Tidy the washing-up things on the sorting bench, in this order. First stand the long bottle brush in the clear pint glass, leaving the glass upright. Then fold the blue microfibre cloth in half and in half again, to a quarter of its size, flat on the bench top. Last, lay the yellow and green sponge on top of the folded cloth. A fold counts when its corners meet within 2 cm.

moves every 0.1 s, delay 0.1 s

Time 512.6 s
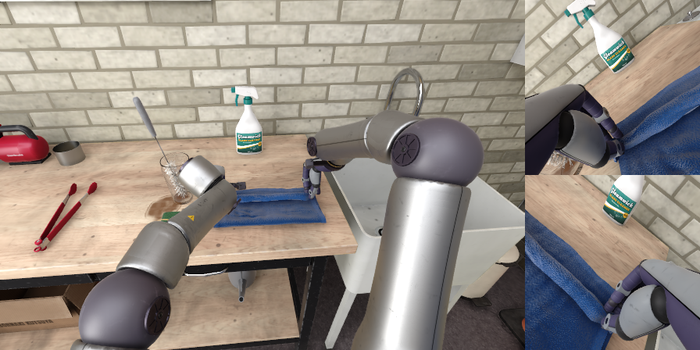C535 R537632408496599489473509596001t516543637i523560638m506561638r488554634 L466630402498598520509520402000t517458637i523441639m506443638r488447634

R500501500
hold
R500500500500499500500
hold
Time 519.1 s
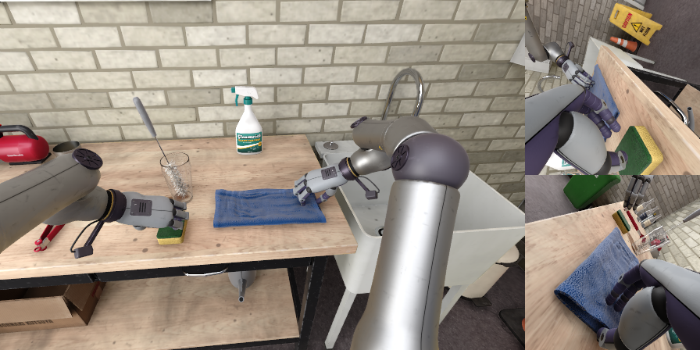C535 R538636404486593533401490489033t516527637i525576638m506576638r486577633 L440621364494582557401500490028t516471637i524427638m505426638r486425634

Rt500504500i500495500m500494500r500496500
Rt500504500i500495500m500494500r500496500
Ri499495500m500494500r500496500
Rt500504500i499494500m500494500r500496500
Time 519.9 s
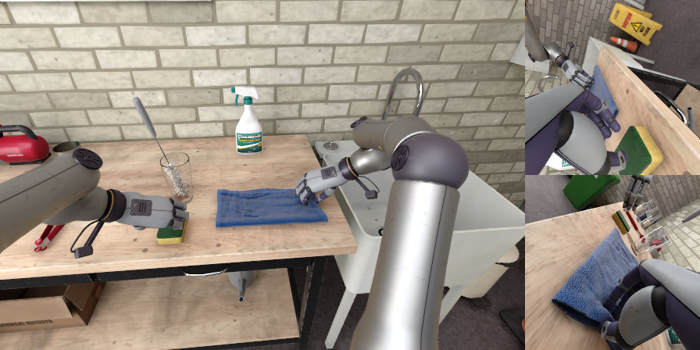C535 R538636404486593533401489489012t516536637i524568638m505561637r487567633 L440621364494582557401500490028t516471637i524427638m506426638r486425634

Rt500504500i499494500m500496500r500496500
Rt500505500i500499500m500495500r500496500
Rt500505500i500500499m500495500r500496500
Rt500506500m500494500r500496500
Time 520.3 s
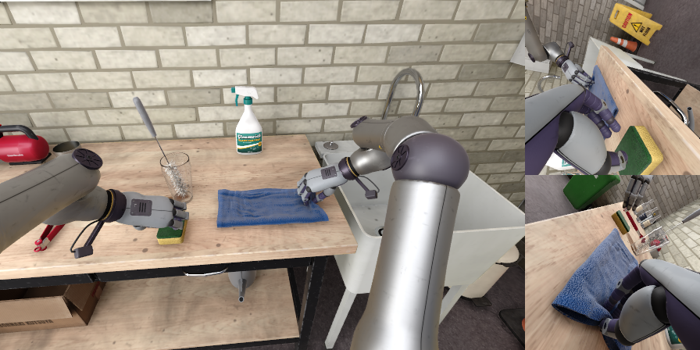C535 R538636404486593533401489489007t516539637i524566639m505557638r487562633 L440621364494582557401500490028t516471637i524427638m505426638r486425634

Rt500507499r500496500
Rt501508498i500495499m500496498r501494500
Rt502519494i499489497m500493496r501494500
Rt503528489i499483495m500490494 Lt500502500i500498500m500498500r500498500
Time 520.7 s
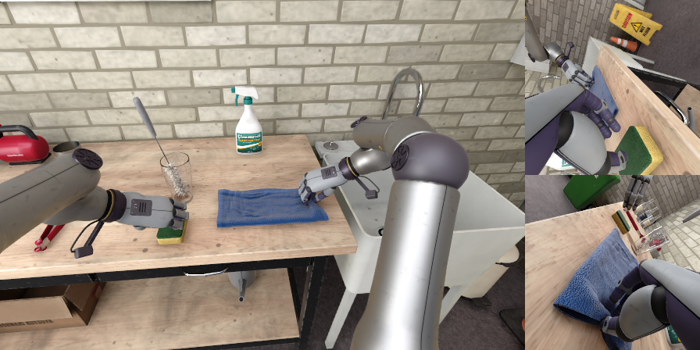C535 R538636404486593533401489489005t516540638i524566638m506557640r488556633 L440621364494582557401500490028t516471637i524427638m506426638r486425634

R499499500t503529488i499484494m500488494 Lt500507500i501492500m500493500r499493500
R496495499t503528488 Lt500513500i501487500m500487500r499487500
R489487499i499486494 Lt500517500i502484500m500484500r499484500
R483479499501500500500 Lt500518500i502483500m500483500r499484500
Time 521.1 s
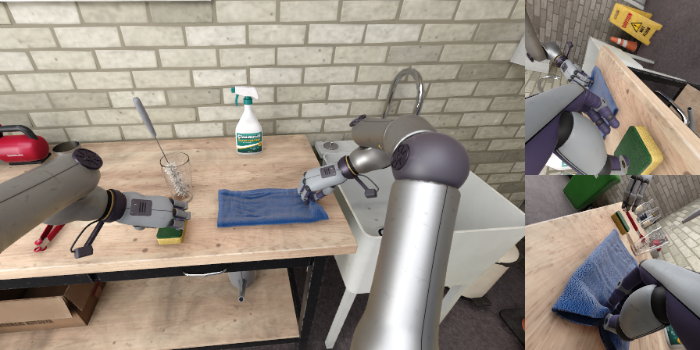C535 R537634404486593533401490489000t517544637i523562637m506557640r488553633 L440621364494582557401500490047t516480637i525417638m506416638r485416634

R477474498 Lt500518500i502483500m500483500r498483500
R472472498 Li501488500
R467473498
R465476498501500501500
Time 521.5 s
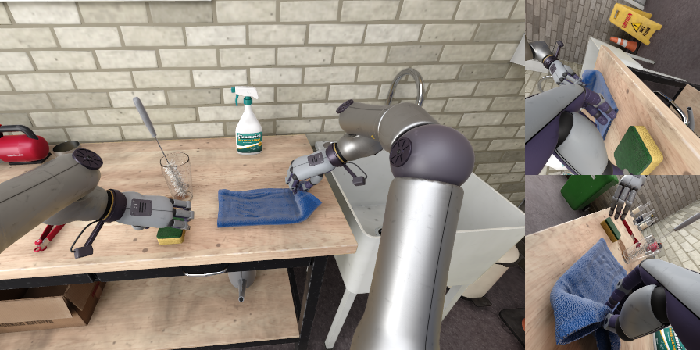C535 R526623403487593534401490489000t517544637i523562637m505557640r488553633 L440621364494582557401500490085t516499637i527398638m506398638r484397634

R464481498 Lr500499500
R462485498501500500500
R460491497501500500500
R458496497
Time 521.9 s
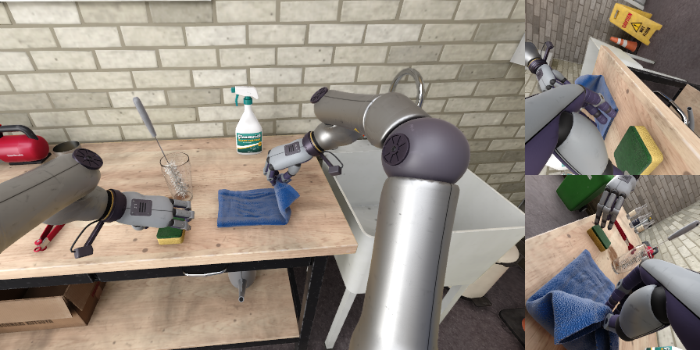C535 R509615402486593535401490489000t517544637i523562637m505557640r488553633 L440621364494582557401500490087t516501637i527397638m505397638r483396634

R459502498502501501500
R460507497
R465512497
R469516498
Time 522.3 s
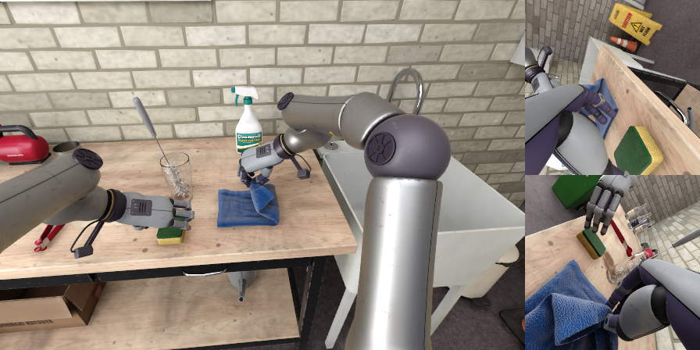C535 R491617400486592537401490489000t517544637i523562637m505557640r488553633 L440621364494582557401500490087t516501637i527397638m505397638r483396634

R474519499501500500500
R479520499
R484519499
R488517499
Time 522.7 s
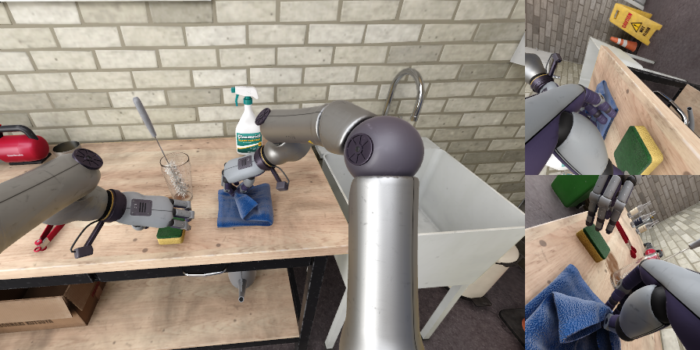C535 R480625399487592537401490489000t517544637i523562637m506557640r488553633 L440621364494582557401500490087t516501637i527397638m506397638r483396634

R492514500
R496509500
R499505500
hold
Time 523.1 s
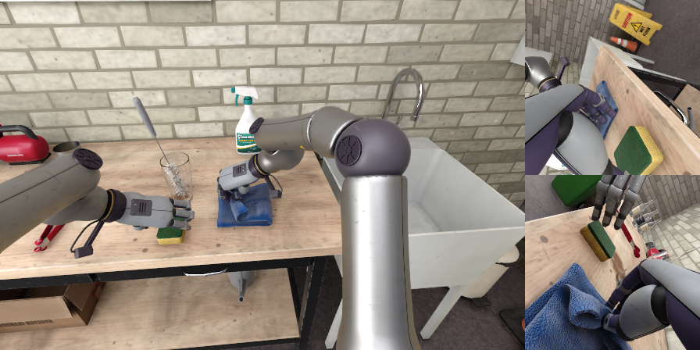C535 R478630399486592538401490489000t517544637i523562637m505557640r488553633 L440621364494582557401500490087t516501637i527397638m506397638r483396634

hold
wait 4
R497500500
R495500500
R495500499
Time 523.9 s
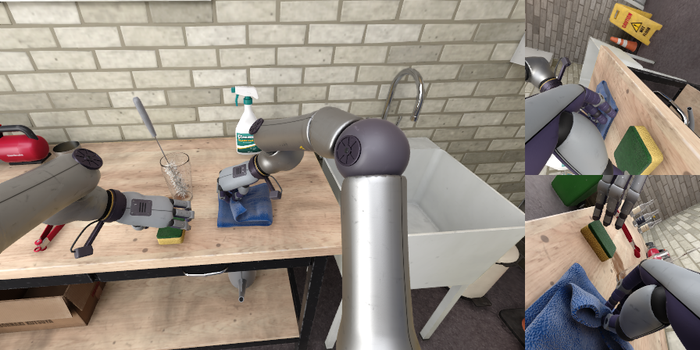C535 R477630399486592538401490489000t517544637i523562637m506557640r488553633 L440621364494582557401500490087t516501637i527397638m506397638r483396634

R495499499
hold
hold
hold
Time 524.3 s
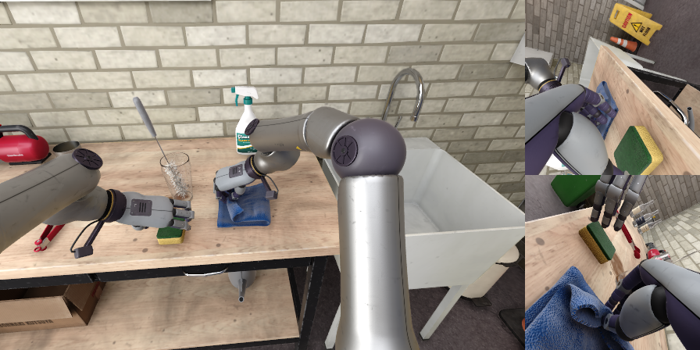C535 R475630399486592538401490489000t517544637i523562637m505557640r488553633 L440621364494582557401500490087t516501637i527397638m506397638r483396634

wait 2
Rt502519492i499491496m500493495r500504501
Rt501502497i500502499m500506498r499512501
Rt500487500i501511500m500514499r499516501
Rt500483501i501513501m500512499r498519501
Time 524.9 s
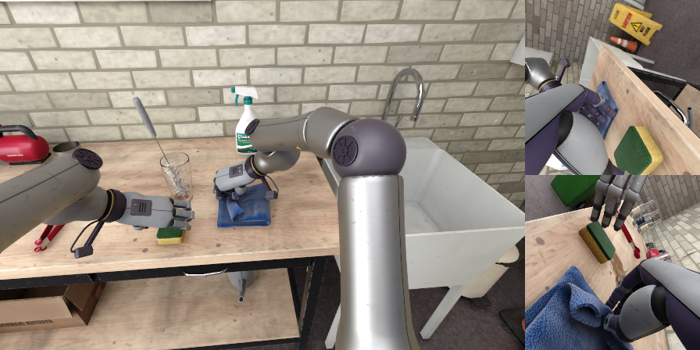C535 R475630399486592538401490489002t517544636i524564637m505561639r487560634 L440621364494582557401500490087t516501637i527397638m506397638r483396634

Rt500483501i501511501m500513499r499511499
Rt500492500i500505500m500507499r499507499
Rt500498500i500501500m500503500r500502499
Ri500499500
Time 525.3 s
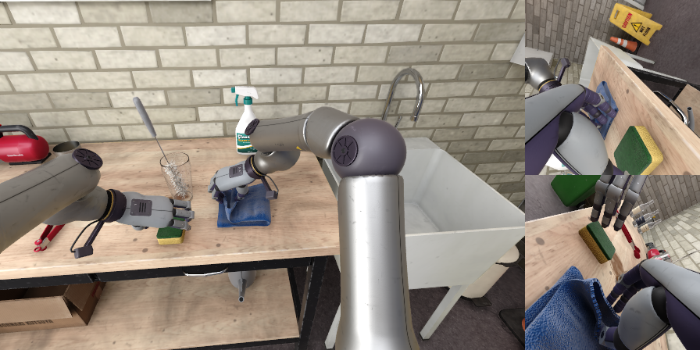C535 R475630399486592538401490489032t517527637i525576638m506575638r486575634 L440621364494582557401500490087t516501637i527397638m505397638r483396634

hold
R499501500500499501500
R496501500500498504500
R493500500500497506500
R490497499500496509500
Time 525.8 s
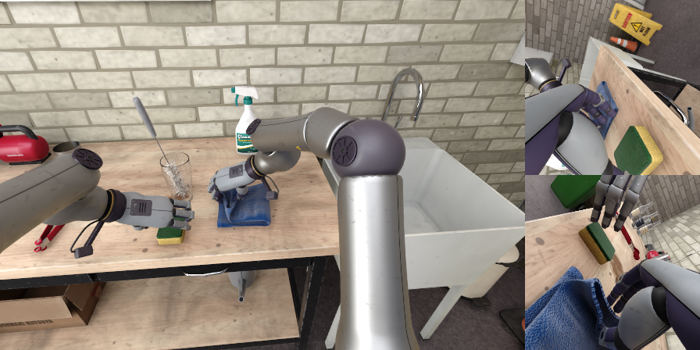C535 R474631399484591537402487488031t517528637i525575638m505575638r486575634 L440621364494582557401500490087t516501637i527397638m506397638r483396634

R488495499499496511500
R491489500499496511500
R497482499500497509500
R509478496499500505500
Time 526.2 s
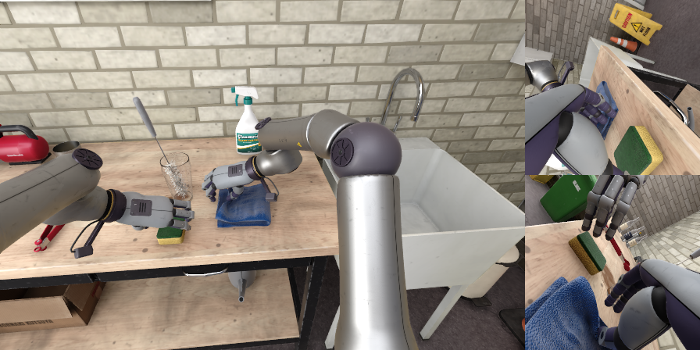C535 R469628398468588535405473482031t517528637i525575638m506575638r486575634 L440621364494582557401500490087t516501637i527397638m506397638r483396634

R520476493498503501500
R532476490498506497500
R540478487498508495500
R544481485497509494500
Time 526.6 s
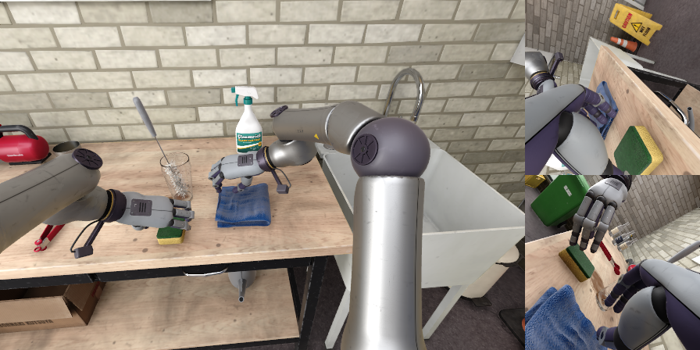C535 R478617396468588535405470487031t517528637i525575638m506575638r486575634 L440621364494582557401500490087t516501637i527397638m506397638r483396634

R547485485497509493500
R547489485497509493500
R549492484497510493500
R548494484497510493500
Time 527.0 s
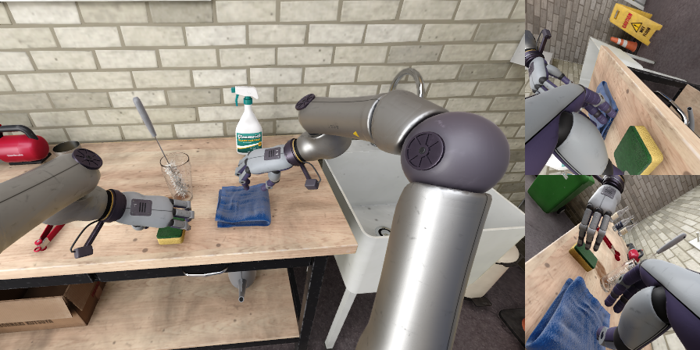C535 R498610390481592535402479501031t517528637i525575638m506575638r486575634 L440621364494582557401500490087t516501637i527397638m505397638r483396634

R549495485497510492500
R549495486497510492500
R548494485497510493500
R545495486497510493500
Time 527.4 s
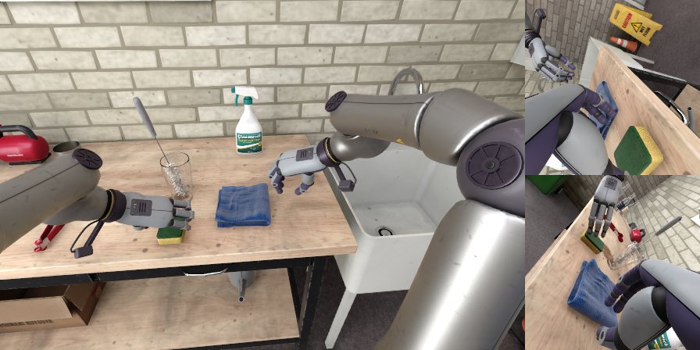C535 R521608383496594533402490517031t517528637i525575638m506575638r486575634 L440621364494582557401500490087t516501637i527397638m505397638r483396634

R539496488497508494500
R528497492498506495500
R518498495499504497500
R508499498
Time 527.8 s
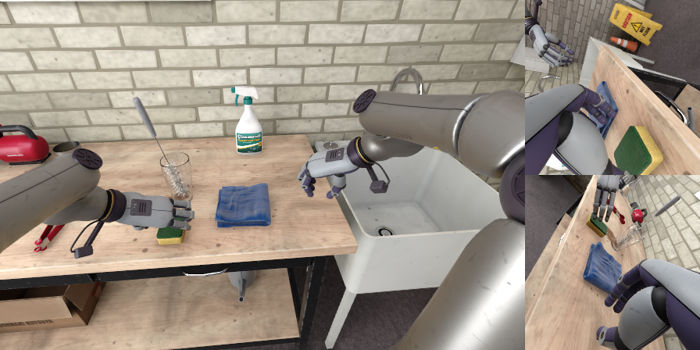C535 R538606378508595530404498529031t517528637i525575638m506575638r486575634 L440621364494582557401500490087t516501637i527397638m505397638r483396634

R503500500500500499500
R501500500500500499500
hold
Lt500498500i500502500m500501500r500502500
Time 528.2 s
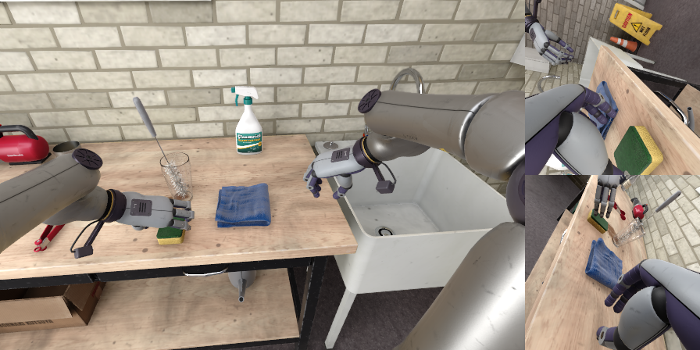C535 R541606377509595529405500530031t517528637i525575638m506575638r486575634 L440621364494582557401500490087t516501637i527397638m506397638r483396634

L500502502r500504500
L500505503t501490501i500506501m500503500
L499510506t500497500i500502500
L499513509t500493500i500504500
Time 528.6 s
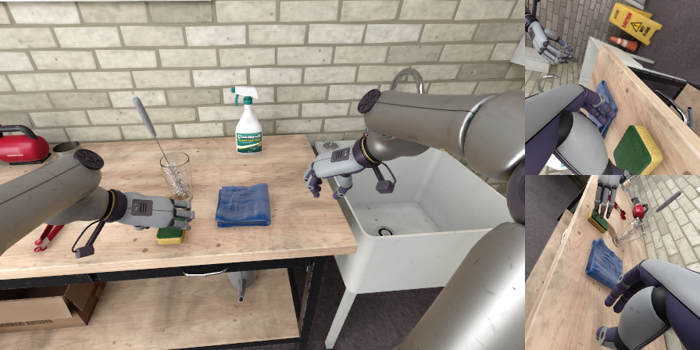C535 R541606377509595529405500530031t517528637i525575638m505575638r486575634 L440622365494582557401500490083t517498637i527400638m505398638r484399634

L499516511t500502500i500499500
L499517512i500499500
L499517512
L500515511500501500500
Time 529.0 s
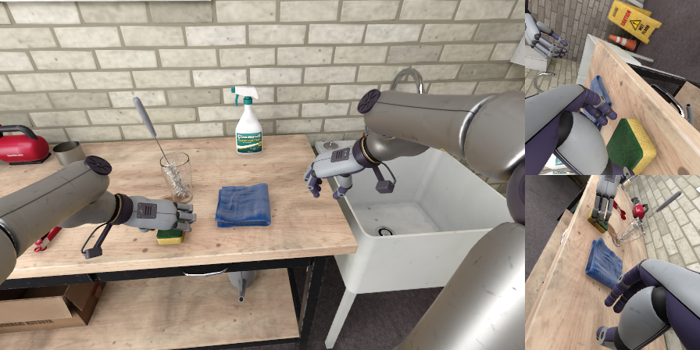C535 R541606377509595529405500530031t517528637i525575638m506575638r486575634 L439629369494582557401500490079t517495637i527401638m506400638r484400634

L500512508
L499508506
L499504503
hold
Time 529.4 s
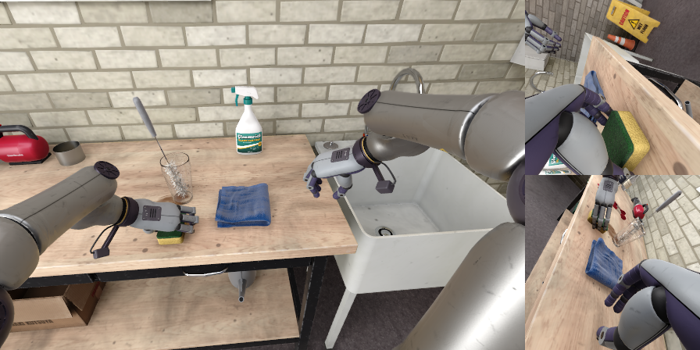C535 R541606377509595529405500530031t517528637i525575638m505575638r486575634 L439634373495582557400500491080t517496637i527401638m505400638r484400634

hold
L500499500t500501500i500501500m500501500r500502500
Lt500495500i499506500m500507500r501507500
Lt500491500i499511500m500512500r501512500
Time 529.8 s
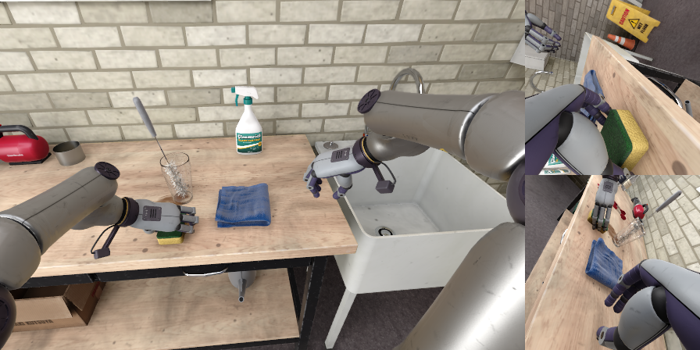C535 R541606377509595529405500530031t517528637i525575638m506575638r486575634 L439634373495582557400500491080t517497637i527401638m505400638r484401634

Li499511500m500512500r501512500
Lt500491500i499511500m500511500r501510500
Lt500491500i500505500m500506500r500505500
Li500505500m500505500r500503500
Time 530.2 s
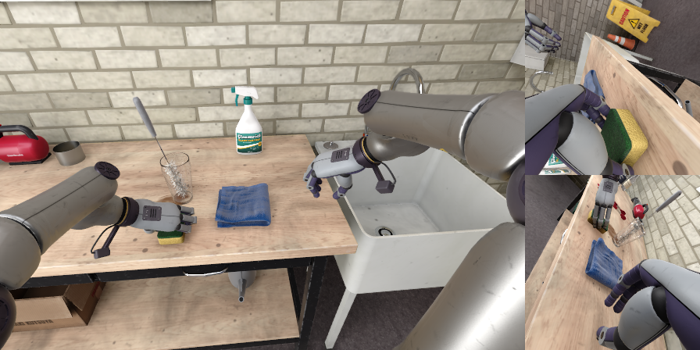C535 R541606377509595529405500530031t517528637i525575638m506575638r486575634 L439634373495582557400500491058t517488637i526413638m506413638r485415634

Lt500500499m500502499r500505500
Lt500496499i499507499m500505499r501507500
Lt500490499i499509499m500506499
hold
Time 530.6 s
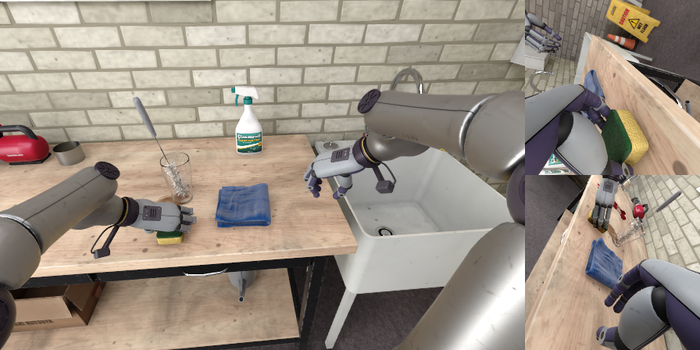C535 R541606377509595529405500530031t517528637i525575638m506575638r486575634 L439634373495582557400500491054t517487637i525417638m506417638r486420634

L500498500t500488499i499507499m500505499r500503500
L500493499i499507499m500505499r500504500
L500487499m500505499r500505500
L500479498t500494499i500505499
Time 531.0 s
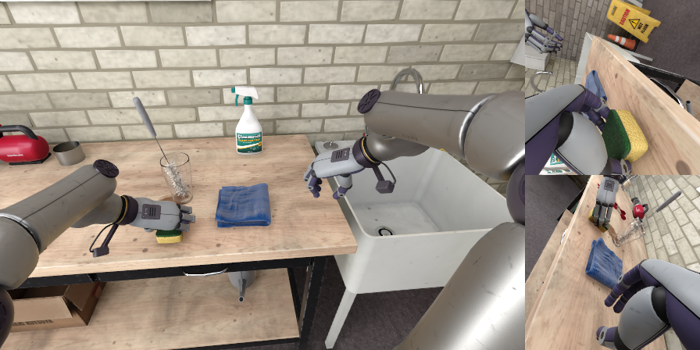C535 R541606377509595529405500530031t517528637i525575638m505575638r486575634 L439632373495582557400500491045t517482637i525421638m506420638r486424634

L501475497t500496500r500503500
L501479497t500497500i500503500m500503500r500503500
L500487498t500497500i500502500
L499493500t500497500m500502500
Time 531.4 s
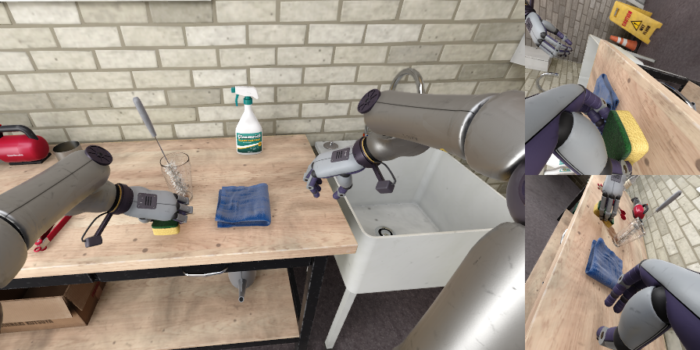C535 R541606377509595529405500530031t517528637i525575638m506575638r486575634 L439623372495582557400500491046t517484637i525422638m505422638r486427634

hold
hold
hold
L505499502500499500500i500502500
L511498506500498500500t500496500
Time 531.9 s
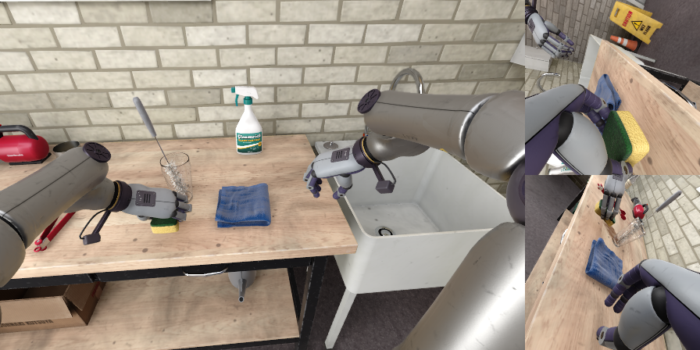C535 R541606377509595529405500530031t517528637i525575638m505575638r486575634 L439622372495582557400500491047t517486637i525421638m506422638r486427634

L520497511501496500500
L528495516502495499500
R500500500 L536493520502494499500
L540493522502493500500
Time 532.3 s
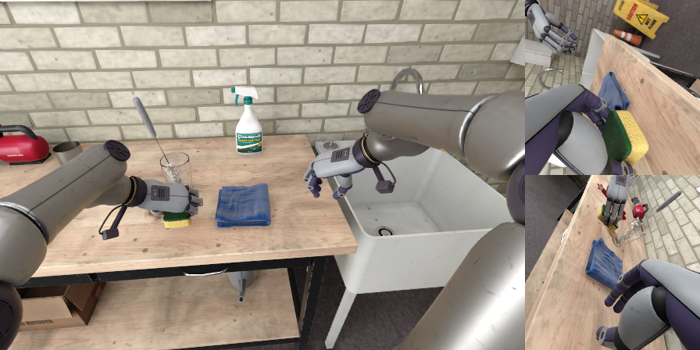C535 R541606377509595529405500530031t517528637i525575638m505575638r486575634 L447620377492581558401501486049t517487637i525421638m506422638r486427634

L542494522502493500500
L540497521502494499500
L539500519502494499500
L537502517502495500500
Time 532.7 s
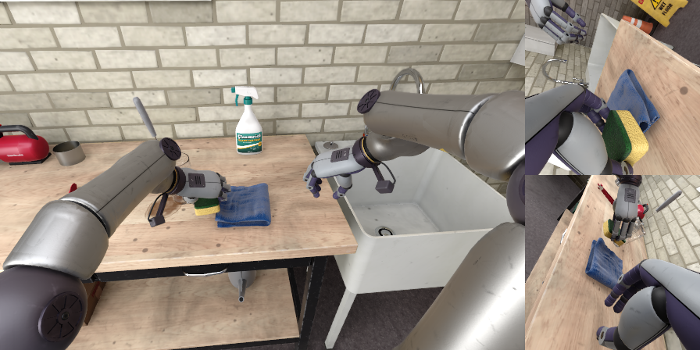C535 R541606377510595529405500530031t517528637i525575638m506575638r486575634 L464618387487580558403502476049t517487637i525421638m505422638r486427634

L536504516502495500500
L534505515502495499500
L529507513502496499500
L522509510502497500500
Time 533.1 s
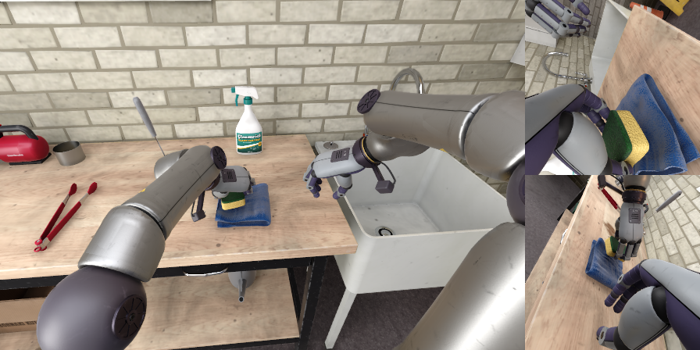C535 R541606377510595529405500530031t517528637i525575638m505575638r486575634 L480619394483579558405503468049t517487637i525421638m505422638r486427634

L513511507
L507513505
L501514504
L499512503
